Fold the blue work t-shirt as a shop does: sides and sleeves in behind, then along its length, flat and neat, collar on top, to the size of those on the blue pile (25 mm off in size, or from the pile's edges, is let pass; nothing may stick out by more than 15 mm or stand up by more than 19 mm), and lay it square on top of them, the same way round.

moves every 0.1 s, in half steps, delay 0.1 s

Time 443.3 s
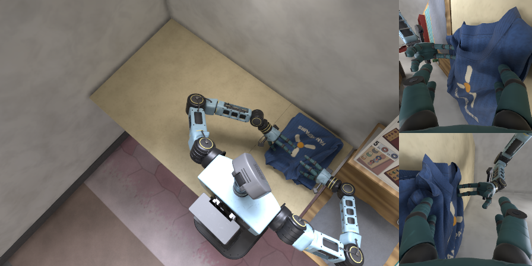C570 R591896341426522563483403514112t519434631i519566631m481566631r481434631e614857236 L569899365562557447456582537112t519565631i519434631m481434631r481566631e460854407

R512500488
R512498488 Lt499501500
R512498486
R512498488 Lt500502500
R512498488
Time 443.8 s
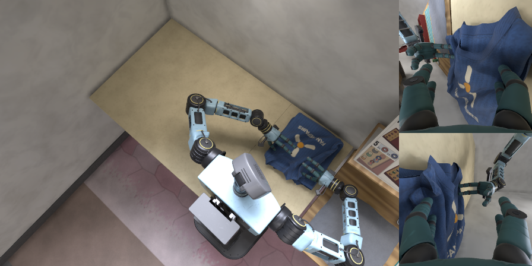C570 R594896338426522564483402514112t519434631i519566631m481566631r481434632e614856235 L569899365562557447456582537112t518566631i519434631m481434631r481566631e460854407

R512498488 Lt500501500
R512498488
R512498488
R510498488
R510498490
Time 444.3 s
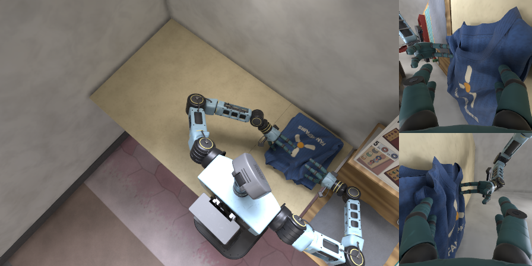C570 R597896336426522564483403514112t519434631i519566631m481566631r481434632e614855234 L569899365562557447456582537112t518566631i519434631m481434631r481566631e460854407

R508498490 Lt501501500
R508496490
R508496490
R510496490
R510496490
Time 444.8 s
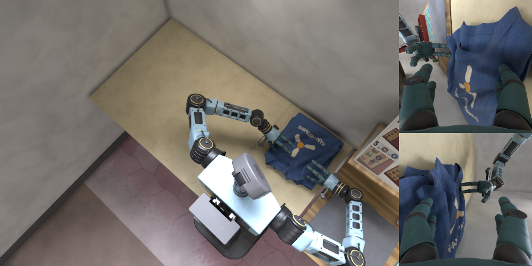C570 R599896334426522564483402514112t519434631i519566631m481566631r481434632e614854233 L569899365562557447456582537112t519566631i519434631m481434631r481566631e460854407

R510496490
R510496490 Lt500500499
R508498490
hold
Lt500501500
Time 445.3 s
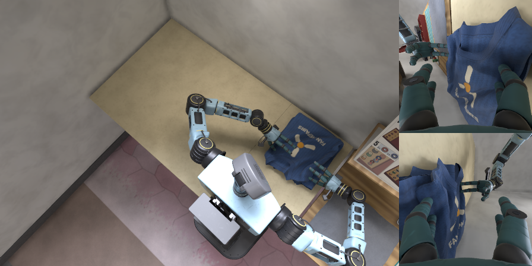C570 R601895332426522564483403514112t519434631i519566631m481566631r481434632e614853233 L569899365562557447456582537112t519566631i519434631m481434631r481566631e460854407

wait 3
Lt499500500
hold
R498498500498502498500t500505502i500491503m500491503r500509503
R498500502496504494500t500518505i500472506m500472506r500528506
R498500502494506492500t500531505i500451503m500451503r500549503
R500502502492508490500t500538501i500442495m500442495r500558494
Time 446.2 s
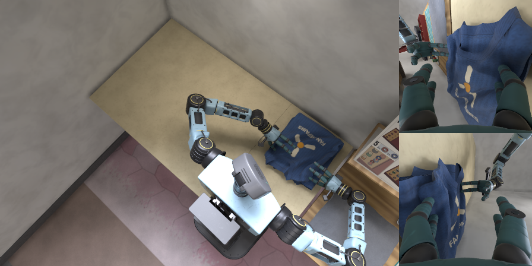C570 R601895332427523564482403515104t519440633i519559634m481559634r481441634e614853232 L569899365562557447456582537112t518566631i519434631m481434631r481566631e460854407

R500502500490508490500t500522499i500464495m500464495r500536494 Lt501501500
R500504502490508488500t500479495i500518497m500518497r500481497
R500504502490510488500i500533501m500533501r500466501
R498504502490510488500t500475496i500536500m500536500r500464500
R498504502488510490500t500518498i500499497m500499497r500501497
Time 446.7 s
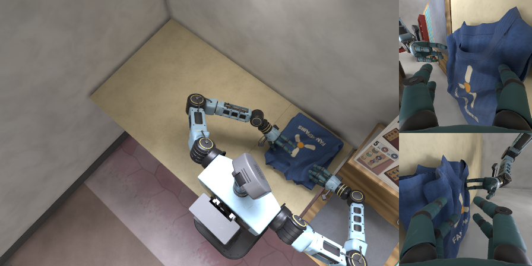C570 R602896333432532566477405522063t519451634i519530635m481530634r481470635e614850230 L569899365562557447456582537112t519566631i519434631m481434631r481566631e460854407

R498504502488510490500t500517499i500498497m500498497r500502497 Lt500501499
R498504504488510490500t500505500i500496498m500495498r500504498
R498506504488510488500t500490498i500514498m500513498r500487498 Lr500501499
R498506504488508488500t500492499i500511499m500511499r500489499
R498508504488510488500t500497499
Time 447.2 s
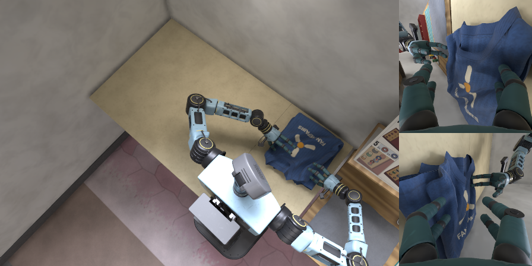C570 R602898334439542567472409531068t519455632i519539632m481539632r481461632e614847228 L569899365562557447456582537112t519566631i519434631m481434631r481566631e460854407

R498508504486510488500t500503500i500500499m500501500r500499500 Lr500502499
R496508506486512488500m500499500
R496508506484512488500t500504500i500495500m500494500r500505500
R494508508484514486500t500515499i500477498m500476498r500524498
R496506510482514486500t500505500i500495500m500495500r500504500
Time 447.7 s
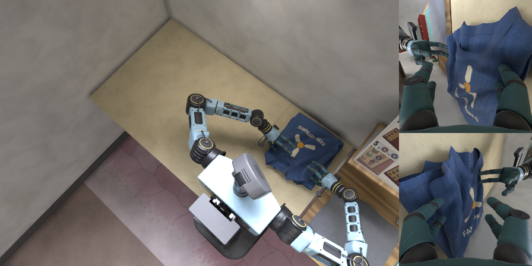C570 R602900335448553567468415542074t519455631i519545631m481545631r481454631e614845228 L569899365562557447456582537112t519566631i519434631m481434631r481566631e460854407

R494508510482514486500t500503500i500496500m500497500r500503500
R494508508482514486500t500499500i500504500r500496500 Lt499500500
R494510508482512488500
R494510506482512488500t500503500i500495500m500495500r500505500
R494508506484510490500t500512499i500481497m500481497r500519497 Lr500502500
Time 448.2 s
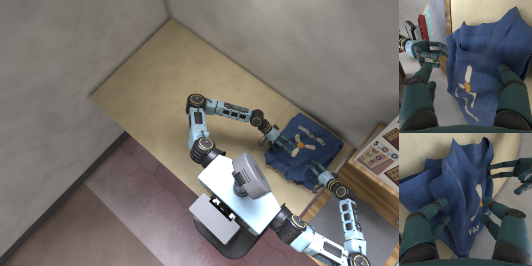C570 R602902336459565564465424555059t519462631i519537631m481537631r481462631e615844229 L569899365562557447456582537112t518566631i519434631m481434631r481566631e460854407

R496508506486510492500t500503500i500496500m500496500r500504500
R496506506490508494500t500514498i500481496m500481496r500519496 Lt501501500
R498506504492506494500t500501501i500504502m500503501r500497501
R498506502494504496500i500503501
R498506500t500500501i500505502m500505502r500496502
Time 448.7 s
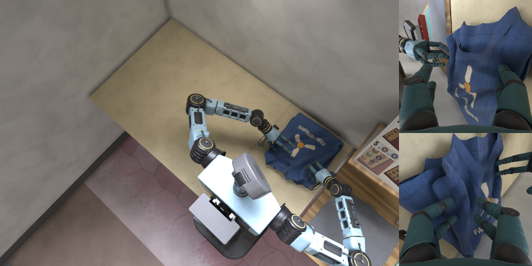C570 R601904338467573560465431564032t519474630i519522629m481522630r481477630e616845231 L569899365562557447456582537112t519566631i519434631m481434631r481566631e460854407

R496506500498502498500
R496506500t500505500i500496500m500496500r500505500
R496508500498500498500t500512497i500481495m500481495r500519495
R496508498t500524490i500463483m500463483r500536483
R498508498t500533483i500454470m500453470r500546470e504496506
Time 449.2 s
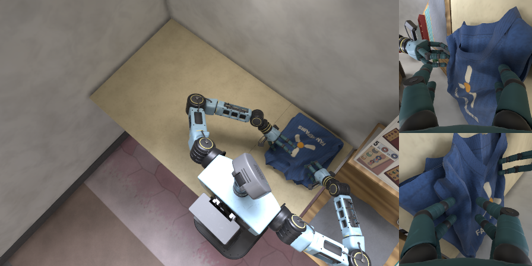C570 R601906338468574559464433565031t519477631i519523631m481523631r481477631e616845231 L569899365562557447456582537112t519566631i519434631m481434631r481566631e460854407

R498508498t500527486i500464475m500463475r500536475
R498506500t500519491i500476484m500472480r500528481
R496506500m500472480r500529480 Lt500500499r500501499
R496506500t500520489i500476483m500471478
R496506500t500521488i500474481m500470477r500530477
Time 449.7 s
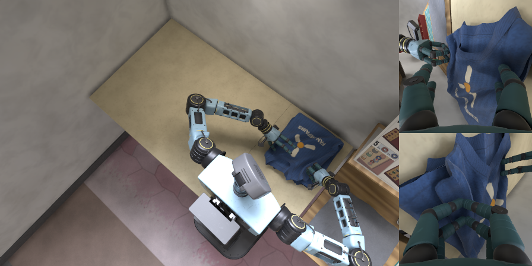C570 R601907338468575558464434566000t519492626i519501623m481505625r481495625e616845232 L569899365562557447456582537112t519566631i519434631m481434631r481566631e460854407

Rm500469477r500530477
R498504498r500531477 Lr500502499
R498504498t500522487i500473479m500469476r500531476
Rm500468475
Rr500532475 Lt499501500
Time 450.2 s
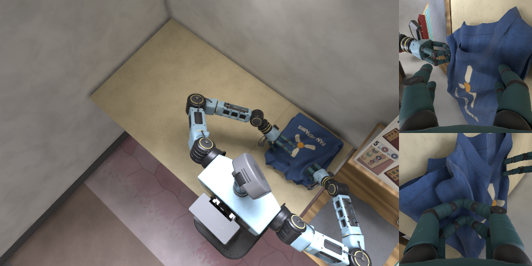C570 R601908338468575558464434566000t519492627i519501624m481505626r481495626e616845232 L569899365562557447456582537112t519565631i519434631m481434631r481566631e460854407

hold
R498500500t500523486i500472478
Rm500468474 Lt500501501
Rr500532474
hold
hold
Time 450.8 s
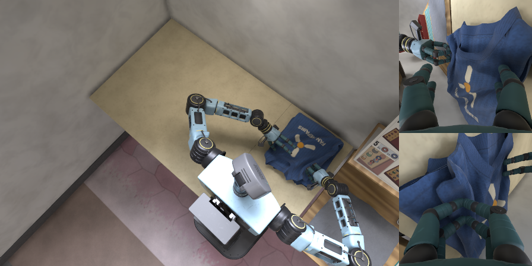C570 R601909338468575558464434566000t519492627i519501625m481505627r481495627e616846232 L569899365562557447456582537112t518566632i519434631m481434631r481566631e460854407

Lr500502500
Lt501501499
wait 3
R502494494500496500500
R504490490502492500500t500521487i500473480m500469476r500531476
R508488488504490502500t500519489i500476483m500472479r500528479
R508488486504488502500t500518490i500478484m500473481r500527481 Lt500500499
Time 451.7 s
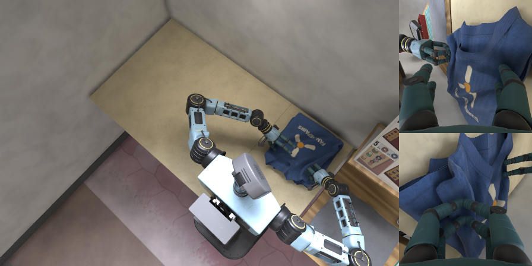C570 R601908337468575558463434565000t519492627i519501625m481505627r481495627e616845232 L569899365562557447456582537112t519566631i519434631m481434631r481566631e460854407

R508490486504488502500t500513494i500484491m500480488r500520488
R506492486504488502500t500502500i500500501m500496499r500504499 Lr500501499
R506492488504488502500t500494503i500512506m500509504r500492504
R506494488504488502500t500493503i500513505m500510504r500490504
R504496488502486502500i500511504
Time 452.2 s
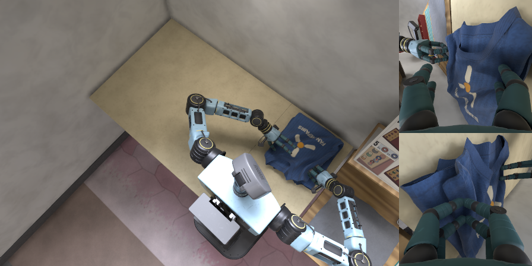C570 R603907334462573557459431560000t519490629i519504627m481507628r481493628e616844230 L569899365562557447456582537112t519565631i519434631m481434631r481566631e460854407

R504500486502486502500t500497501 Lt499501500r500502499
R504502488502486502500
R502504488502484502500r500499500
R502506488502484502500 Lt500501500r500502499
R502506488502484502500
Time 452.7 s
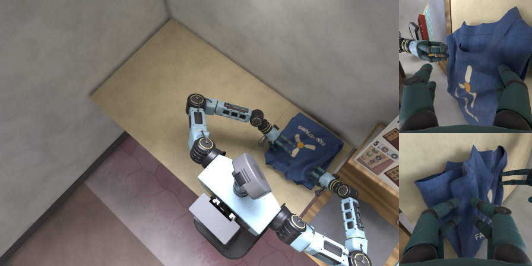C570 R604907332456571554455430555014t519485631i519514631m481515631r481485631e616844230 L569899365562557447456582537112t518566631i519434631m481434631r481566631e460854407

R502508490500488500500
R500508494500490500500
R498510496500490500500
R496512496500492500500
R494512498500494500500
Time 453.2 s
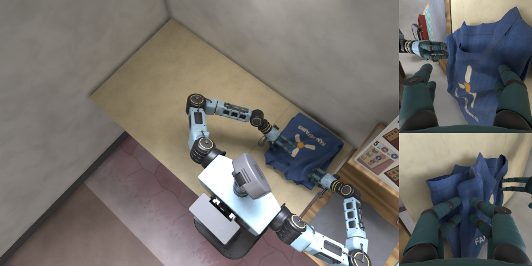C570 R604908330450571551451429550014t519485631i519515631m481515631r481485631e616845231 L569899365562557447456582537112t518566631i519434631m481434631r481566631e460854407

R494512498500496500500 Lt501501500
R496508498500496500500
R496506500
R494502502 Lr500502500
R492500504
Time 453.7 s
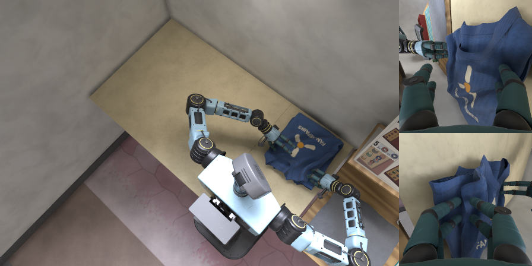C570 R604910330449570549449429549014t519485631i519515631m481515631r481485631e616847232 L569899365562557447456582537112t519566631i519434631m481434631r481566631e460854407

R492500504
R490498506
R490498506
R488498508 Lr500501499
R488500508 Lt499500500
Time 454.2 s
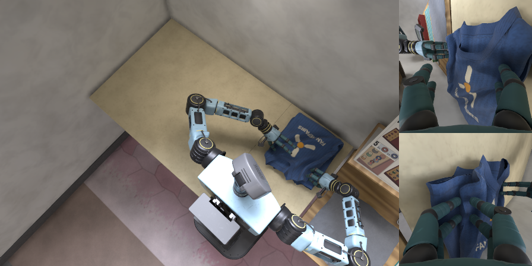C570 R602911331448570549449429548014t519485631i519515631m481515631r481485631e616847233 L569899365562557447456582537112t519566631i519434631m481434631r481566631e460854407

R486500510
R486500510
R486498510
R486498510
R486498508
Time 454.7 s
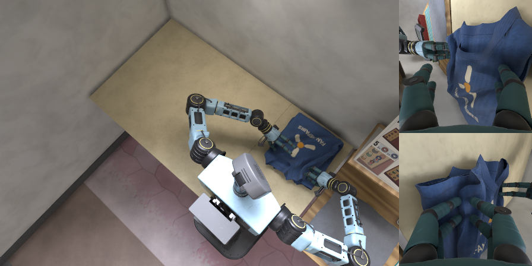C570 R600911333448570549449429548014t519485631i519515631m481515631r481485631e617848234 L569899365562557447456582537112t518566631i519434631m481434631r481566631e460854407

R488500508502500500500
R488500508 Lt501500499
R490500506
R490498506
R492498504500500502500
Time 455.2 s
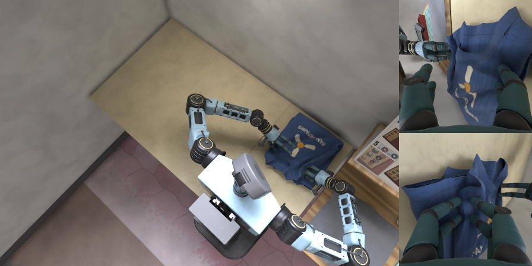C570 R598911335448570549449429548014t519485631i519515631m481515631r481485631e617849235 L569899365562557447456582537112t519565631i519434631m481434631r481566631e460854407

R492498504 Lt500501500
R496500502502500502500
R496500500504500504500
R498500498508500508500 Lt500501500
R500500496512500512500
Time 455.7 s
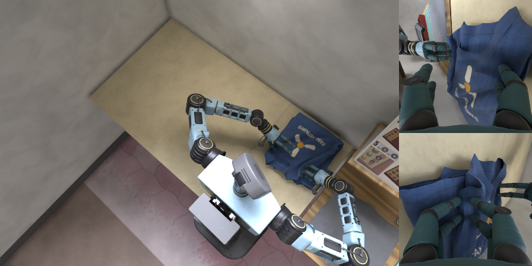C570 R597911335447569550450428547014t519485631i519515631m481515631r481485631e617850235 L569899365562557447456582537112t519566631i519434631m481434631r481566631e460854407

R502498496516500516500
R504500496518500520500 Lr500502500
R502500496518500520500
R502500498518500518500
R500500498514500514500 Lt499501500r500502499
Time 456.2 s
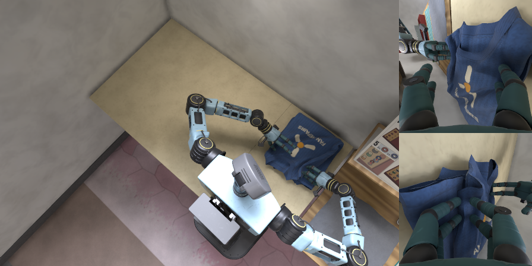C570 R597910335440558556458418540014t519485631i519515631m481515631r481485631e616851234 L569899365562557447456582537112t519566631i519434631m481434631r481566631e460854407

hold
R500500498506500504500
hold
hold
hold
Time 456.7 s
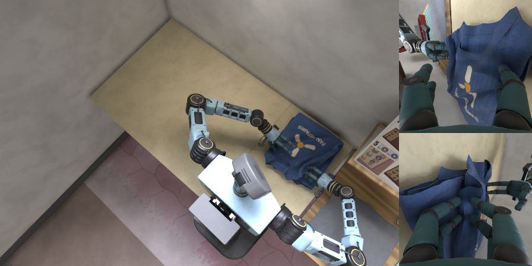C570 R598910335437550559463413534014t519485631i519515631m481515631r481485631e615853234 L569899365562557447456582537112t518566631i519434631m481434631r481566631e460854407

Lt501500499
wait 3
Lt500501500r500501499
hold
R498500502t500500501
hold
Lt500501500
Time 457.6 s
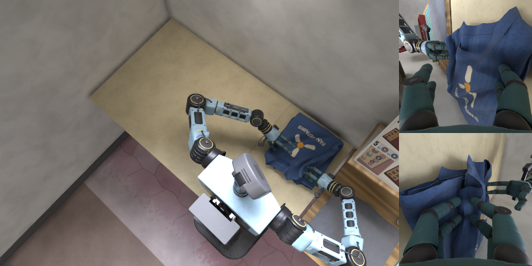C570 R598910335437550560463413534014t519485631i519515631m481515631r481485631e615853234 L569899365562557447456582537112t519566631i519434631m481434631r481566631e460854407

hold
hold
R496498500494500496500
R496498500490500490500t500500499
R494498500488498486500
R494500500488498486500 Lr500502500
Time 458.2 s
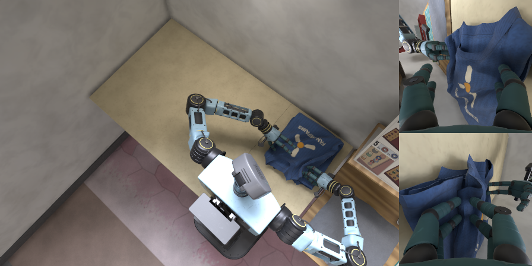C570 R598911335438553558461415537014t519485631i519515631m481515631r481485631e615853234 L569899365562557447456582537112t519566631i519434631m481434631r481566631e460854407

R494500502488498486500
R494500502488498486500
R494502502488498488500
R494502502490500488500
R494504502490500490500
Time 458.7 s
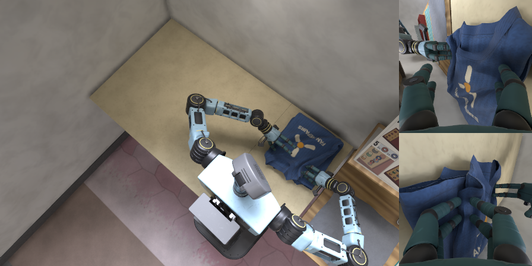C570 R597911335443563552453423543014t519485631i519515631m481515631r481485631e616851235 L569899365562557447456582537112t519566631i519434631m481434631r481566631e460854407

R494506500492500490500
R492506500494500492500 Lt499500500
R492504500494500494500
R494502502 Lr500501499
R494500502
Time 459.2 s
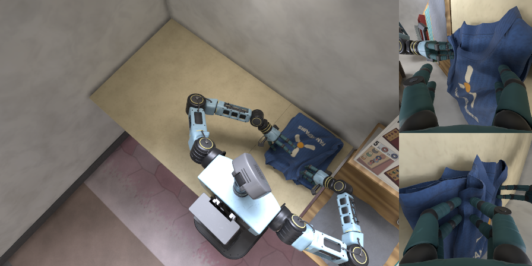C570 R596912335447569549449428547014t519485631i519515631m481515631r481485631e617851236 L569899365562557447456582537112t518566631i519434631m481434631r481566631e460854407

R494500502t500499501
R492500502r500500501 Lt501501499
R492500502 Lr500502499
R492500502
R492500504
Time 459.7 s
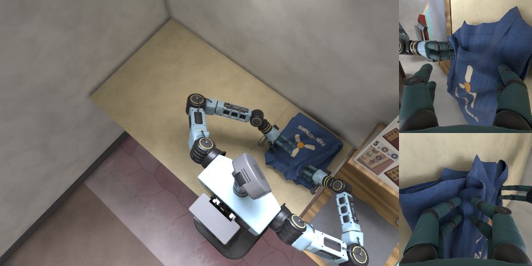C570 R595912336447570549449428547014t519485631i519515631m481515631r481486631e617851236 L569899365562557447456582537112t519566631i519434631m481434631r481566631e460854407

R492500504r500499500
R490500504
R490500504 Lt500501500
R490500506
R490500506r500498500
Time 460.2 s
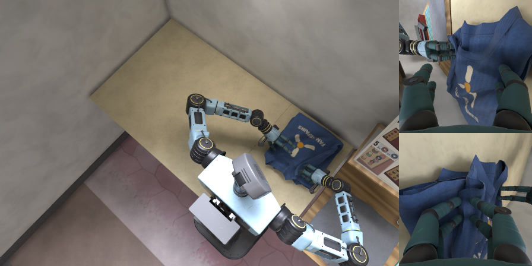C570 R594912337447570549449428547014t519485631i519515631m481515631r481486631e617851237 L569899365562557447456582537112t519566631i519434631m481434631r481566631e460854407

R488500506e504498508
R488500506
R488500506
R488498506t500500499
R488498506
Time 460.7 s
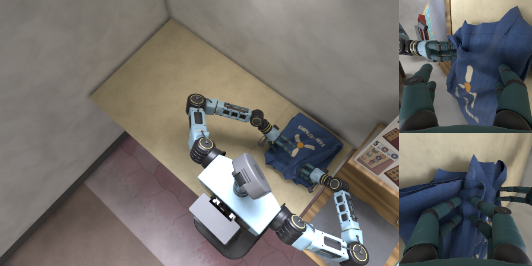C570 R593912338447570549449428547014t519485631i519515631m481515631r481484631e617851238 L569899365562557447456582537112t519566631i519434631m481434631r481566631e460854407

R488498506
R488500508r500500501 Lt500500501
R488500508
R486500508t500499501
R486500508 Lr500502500
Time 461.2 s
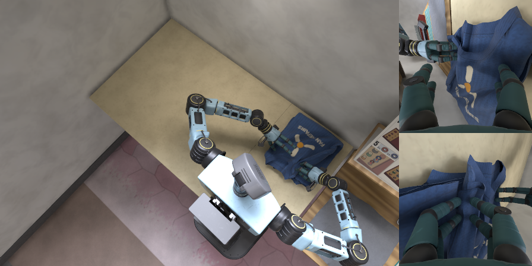C570 R591912339447570549449428547014t519485630i519515631m481515631r481484631e617852239 L569899365562557447456582537112t519566632i519434631m481434631r481566631e460854407

Lt500500499
R492498504
Lr500501500
hold
Rr500500499
R498500500t500501500r500501499 Lr500501499
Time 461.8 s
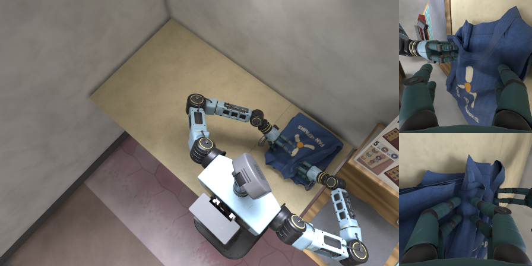C570 R589912340447570549449428547014t519485631i519515631m481515631r481485631e618852240 L569899365562557447456582537112t519565631i519434631m481434631r481565632e460854407

Lt499501499
hold
Lr500502499
Lt500502500
Lr500502499
hold
Rt500499500
hold
hold
Lt501500499
hold
hold
Rr500500501
Lt500501500
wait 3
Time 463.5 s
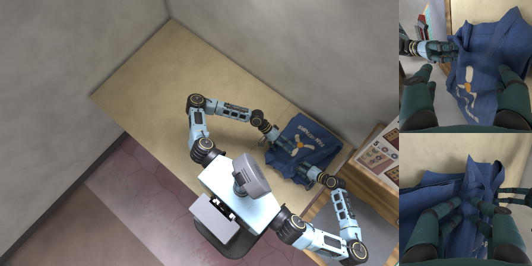C570 R589912340447570549449428547014t519485631i519515631m481515631r481485632e618852240 L569899365562557447456582537112t519566631i519434631m481434631r481566631e460854407

Lt500500501
Rr500499500
hold
hold
Rr500500499 Lt500501499
Lr500501500
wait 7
R500496496
R504494494r500500501
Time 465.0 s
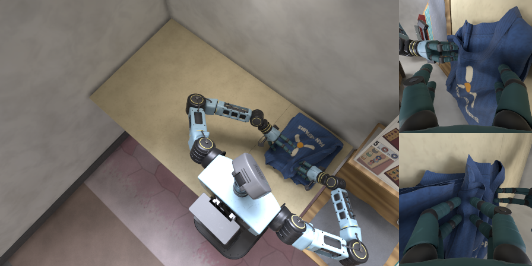C570 R589912340447570549449428547014t519485631i519515631m481515631r481485631e618852240 L569899365562557447456582537112t519566631i519434631m481434631r481566631e460854407

R506492492 Lr500501499
R506494492500500498500
R508494490 Lt499501500
R508496490498500498500 Lr500502499
R508496490
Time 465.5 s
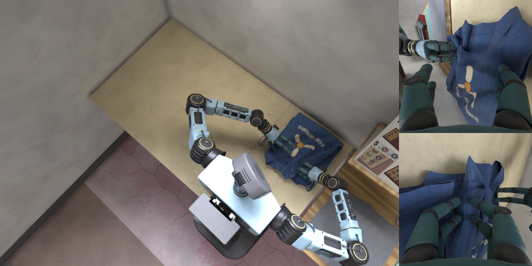C570 R591911339447570549448428547014t519485631i519515631m481515631r481485632e617851239 L569899365562557447456582537112t519566631i519434631m481434631r481565631e460854407

R508498490498500498500 Lt500501499
R510500488
R510502486498500498500
R510504488498500498500
R508504490
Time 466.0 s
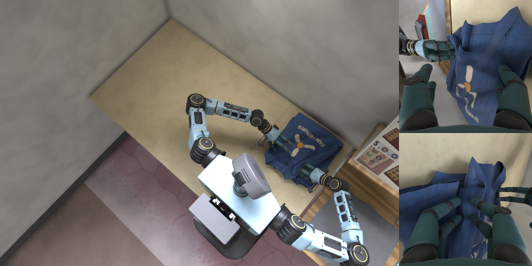C570 R593911337448571548448430548014t519485631i519515631m481515631r481485632e617850237 L569899365562557447456582537112t518566631i519434631m481434631r481566631e460854407

R506506492
R502508494
R500512498 Lt501500500
R498512500
R498510500r500499499 Lr500502500
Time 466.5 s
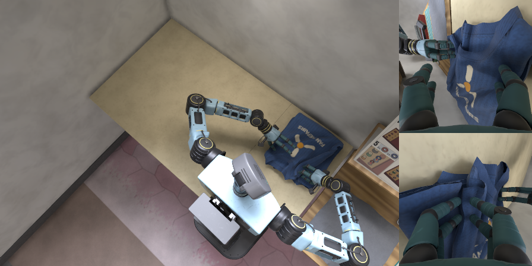C570 R594912335449572547447430548014t519485631i519515631m481515631r481486631e617850237 L569899365562557447456582537112t518566631i519434631m481434631r481566631e460854407

R498506500
R496504500r500498500
R494502502
R494502504r500497501
R492502504t500498501
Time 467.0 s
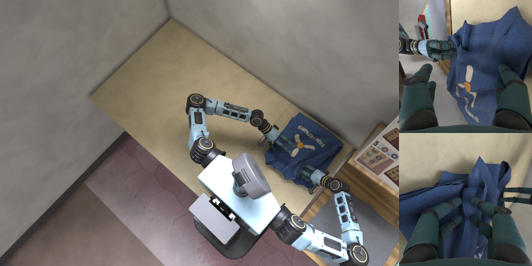C570 R594914336449572547447430548013t519486631i519515631m481515631r481487630e617851237 L569899365562557447456582537112t519566631i519434631m481434631r481566631e460854407

R492502504r500497501
R490500506r500496501
R490500506r500496502
R488500508t500497501 Lt500501501r500502499
R486502508
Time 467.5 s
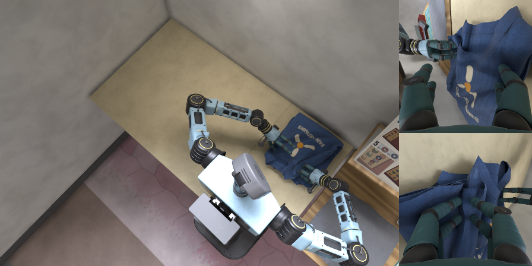C570 R593914337449572547447430549013t519486631i519515631m481515631r481486630e617851238 L569899365562557447456582537112t519566631i519434631m481434631r481566631e460854407

R486502508 Lr500501499
R488502506 Lt499500500
Lr500501499
Lt499500499
Lt500501499
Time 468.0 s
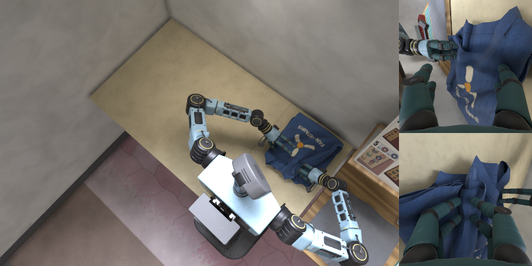C570 R591914338449572547447430549014t519485631i519515631m481515631r481485631e617852239 L569899365562557447456582537112t518566632i519434631m481434631r481566631e460854407

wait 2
Lt500501499
R492502504 Lr500502499
R488502506 Lt501501499
R486502508
R486502508
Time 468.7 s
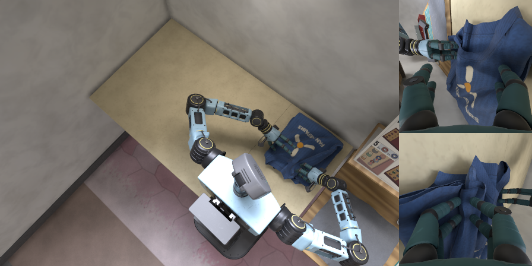C570 R591914338449572547447430549014t519485631i519515631m481515631r481485631e617852239 L569899365562557447456582537112t518566631i519434631m481434631r481566631e460854407

R484502508
R484502508 Lr500501500
R484502508r500498500
R486502508
R486502508
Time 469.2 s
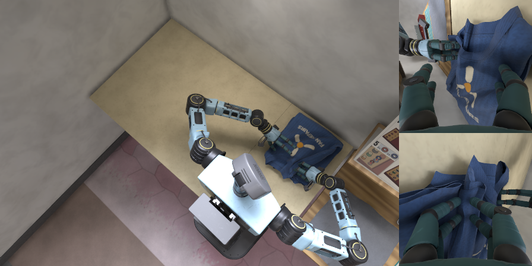C570 R589914339449572547447430549014t519485631i519515631m481515631r481485631e617853240 L569899365562557447456582537112t519566631i519434631m481434631r481566631e460854407

R484502508
R484502508r500499501 Lt499500500
R484502508
Rt500499500
Lt500501501
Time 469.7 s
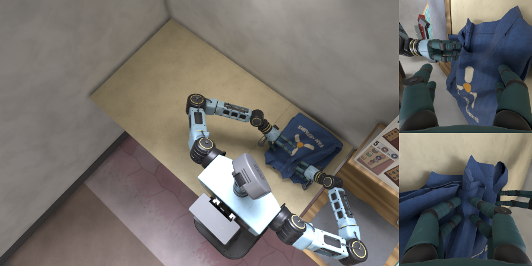C570 R587914341449572547447431549014t519485631i519515631m481515631r481485631e618854241 L569899365562557447456582537112t518566631i519434631m481434631r481566631e460854407

hold
Rm500500499 Lr500501500
R494502502
Lt500500499
hold
hold
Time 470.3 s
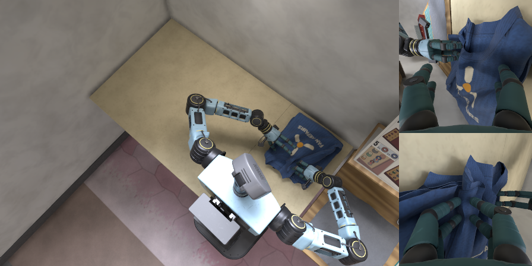C570 R587914341449572547447430549014t519485631i519515631m481515630r481485631e618854241 L569899365562557447456582537112t518566632i519434631m481434631r481566631e460854407

Rm500500501
R496500502 Lt501501499
R496496500i500501501
R496492500
R496488498 Lr500501499
R498488498502500502500t500499501
R500486498i500499499r500500501
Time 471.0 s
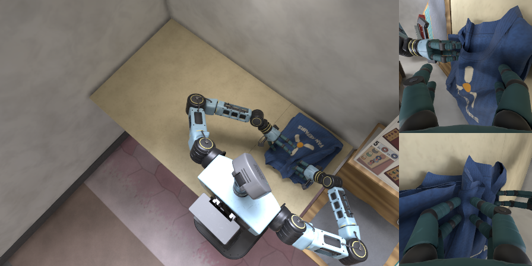C570 R587913341449572547447430549015t519484631i519516632m481515631r481484631e618853241 L569899365562557447456582537112t519566631i519434631m481434631r481566631e460854407

R502486496i500500499m500501500r500499500 Lt500500501
R504486496502500502500
R506486494t500498499i500503500m500503500r500498499
R506484492502500502500
R508484490504498502500t500495499i500506500m500506500r500496499 Lt499501500
